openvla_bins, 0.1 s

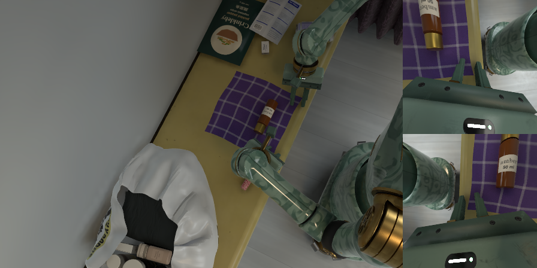R 296 -100 1270, 2 71 71, -97 -16 18, 22. L 212 57 1237, 44 -9 90, 72 64 -28, 24. Base. Camera 1890, -15 -30 -94

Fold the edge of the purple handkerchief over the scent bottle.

127 128 129 128 128 128 51 127 128 129 128 128 128 55 128 128 128
